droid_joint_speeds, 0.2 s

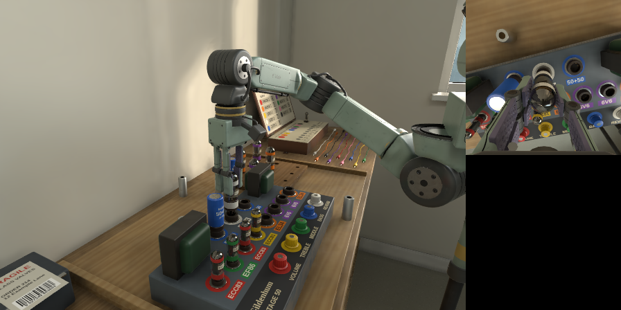R joints 30 114 -73 102 -63 100 -87, 627 205 165, 0 0 -100, -25 -97 0, 32. Torso joints 608. Base. Camera 339 727 432, 45 -83 -32, -88 -47 -1

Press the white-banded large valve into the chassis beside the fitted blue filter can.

[0.01, -0.04, -0.04, 0.06, -0.04, -0.05, 0.02, 1.00, 0.000, 0.000, 0.000, 0.00]
